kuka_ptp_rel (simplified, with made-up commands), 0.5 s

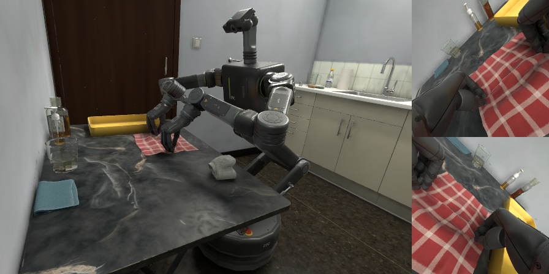R joints 83 37 -81 120 40 -84 74, 499 -82 766, 0 0 -100, 99 13 0, 0, tips 14 38 125, 21 49 125, 3 48 126, -13 47 122, -28 49 109. L joints 77 41 -74 120 40 -84 67, 502 105 766, 0 -1 -100, -99 14 0, 0, tips 15 -39 126, 22 -52 126, 4 -51 126, -13 -47 121, -28 -49 109. Torso joints 157. Base. Camera 805 872 1103, -49 -81 -33, -87 49 8

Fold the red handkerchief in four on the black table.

R: PTP_REL {A1 2.20, A2 -0.30, A3 1.57, A4 0.79, A5 2.89, A6 -2.11, A7 -0.35}
R: SET_thumb({thumb_x 0.0, thumb_y 1.1, thumb_z -0.6})
R: SET_middle({middle_x 0.6, middle_y -1.1, middle_z -0.4})
L: PTP_REL {A1 2.97, A2 0.31, A3 0.76, A4 1.05, A5 3.27, A6 -1.79, A7 0.03}
L: SET_thumb({thumb_x 1.9, thumb_y -10.2, thumb_z -4.5})
L: SET_index({index_x -1.0, index_y 4.4, index_z -1.8})
L: SET_middle({middle_x -0.1, middle_y 1.7, middle_z -1.3})
